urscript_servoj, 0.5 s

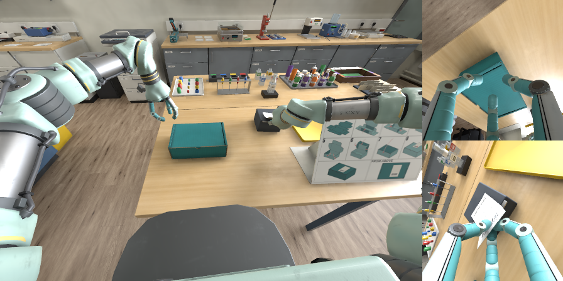R joints 113 55 -128 116 -161 76 70, 598 -363 108, 71 -24 -66, -66 10 -74, 0, tips 0 -11 145, 7 2 143, -3 0 144. L joints 100 21 -94 61 -108 107 4, 621 122 151, -1 -17 -98, 100 -4 0, 39, tips 0 28 147, 24 -14 146, -24 -14 147. Torso joints 325. Base. Head -6 46. Camera 106 -9 511, 69 -7 -72, -10 -100 0
servoj([1.9716, 0.9632, -2.2333, 2.0298, -2.8100, 1.3211, 1.2248]) # right
rq_move(255) # right
set_thumb([0.000, -0.011, 0.145]) # right
set_index([0.007, 0.002, 0.143]) # right
set_middle([-0.003, 0.000, 0.144]) # right
servoj([1.7509, 0.3684, -1.6383, 1.0701, -1.8814, 1.8641, 0.0669]) # left
rq_move(185) # left
set_thumb([0.000, 0.028, 0.147]) # left
set_index([0.024, -0.014, 0.146]) # left
set_middle([-0.024, -0.014, 0.147]) # left
set_torso([0.325])
set_base([0.000, 0.000, 0.0000])
set_head([-0.0995, 0.7986])

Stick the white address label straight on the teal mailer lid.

servoj([2.1078, 0.8805, -2.2027, 2.1035, -2.6350, 1.3657, 1.1351]) # right
rq_move(239) # right
set_thumb([0.000, 0.005, 0.136]) # right
set_index([-0.012, -0.007, 0.130]) # right
set_middle([0.017, -0.010, 0.129]) # right
servoj([1.7495, 0.3666, -1.6392, 1.0641, -1.8809, 1.8639, 0.0624]) # left
rq_move(184) # left
set_base([0.000, 0.000, 0.0001])
